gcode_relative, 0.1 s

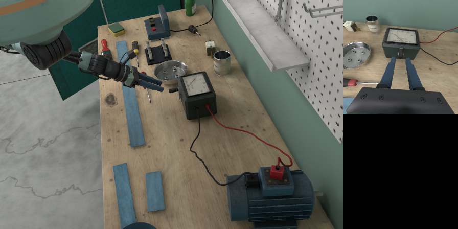R 331 201 140, 80 0 -60, 0 -100 0, 28. Camera 298 -790 924, 4 72 -69, 98 -18 -12

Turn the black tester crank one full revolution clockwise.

G91 G1 X7.8 Y-0.1 Z-4.6
